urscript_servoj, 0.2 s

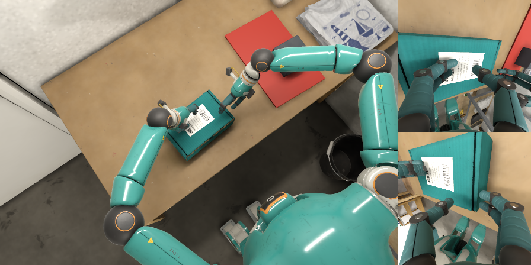R joints 99 63 -87 92 -56 56 -59, 519 -107 116, -5 52 -85, 9 -85 -53, 48, tips 0 -29 146, 12 35 147, -12 36 147. L joints 108 49 -94 82 -61 50 -38, 565 24 116, 6 -46 -89, 10 -88 46, 32, tips 0 23 146, 12 -21 147, -12 -31 149. Torso joints 449. Base. Camera 290 181 1112, 20 -15 -97, -58 -81 0
servoj([1.7216, 1.1051, -1.5152, 1.5993, -0.9844, 0.9779, -1.0269]) # right
rq_move(159) # right
set_thumb([0.000, -0.029, 0.146]) # right
set_index([0.012, 0.035, 0.147]) # right
set_middle([-0.012, 0.036, 0.147]) # right
servoj([1.8773, 0.8501, -1.6473, 1.4391, -1.0676, 0.8719, -0.6639]) # left
rq_move(190) # left
set_thumb([0.000, 0.023, 0.146]) # left
set_index([0.012, -0.021, 0.147]) # left
set_middle([-0.012, -0.031, 0.149]) # left
set_torso([0.449])
set_base([0.000, 0.000, 0.0000])

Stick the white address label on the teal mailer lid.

servoj([1.7577, 1.1832, -1.5034, 1.6475, -0.9954, 1.0183, -1.0222]) # right
rq_move(59) # right
set_thumb([0.000, -0.056, 0.146]) # right
set_index([0.012, 0.059, 0.145]) # right
set_middle([-0.012, 0.061, 0.145]) # right
servoj([1.9146, 0.9370, -1.6580, 1.5355, -1.0740, 0.8776, -0.6425]) # left
rq_move(89) # left
set_thumb([0.000, 0.051, 0.146]) # left
set_index([0.012, -0.049, 0.147]) # left
set_middle([-0.012, -0.057, 0.146]) # left
set_base([0.000, 0.000, 0.0001])
